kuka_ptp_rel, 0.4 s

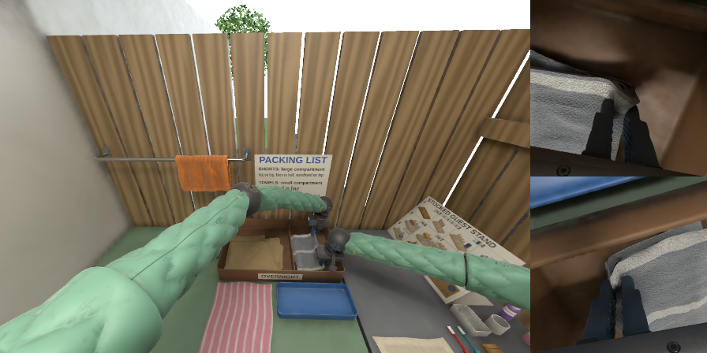R joints 71 39 -99 100 -116 60 -124, 770 -108 58, 18 16 -97, -22 97 12, 8. L joints 81 0 -117 47 -82 70 -120, 952 -67 58, -3 12 -99, 22 -97 -12, 12. Torso joints 830. Base. Camera 158 18 818, 86 22 -46, 25 -97 -1

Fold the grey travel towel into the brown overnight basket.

R: PTP_REL {A1 -0.43, A2 0.51, A3 -0.66, A4 -0.99, A5 -0.96, A6 -0.22, A7 -0.92}
R: GRIP(5.8)
L: PTP_REL {A1 -1.62, A2 -1.93, A3 0.61, A4 -3.42, A5 0.09, A6 -1.22, A7 -1.20}
L: GRIP(7.0)
